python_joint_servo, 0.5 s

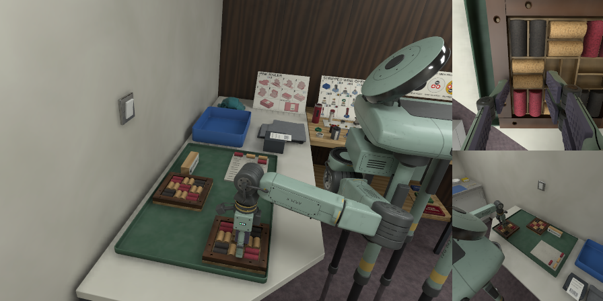R joints -101 104 78 111 73 95 -13, 552 304 59, 1 0 -100, 0 -100 0, 50. Torso joints 545. Base. Camera 515 989 741, 13 -88 -46, -98 -18 6
arm.servo_j([-1.760, 1.820, 1.366, 1.937, 1.268, 1.662, -0.221])
arm.gripper.move(0.050)
torso.move(0.545)
base.move(0.000, 0.000, 0.000)

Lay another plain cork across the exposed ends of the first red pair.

arm.servo_j([-1.679, 1.855, 1.281, 2.063, 1.179, 1.681, -0.204])
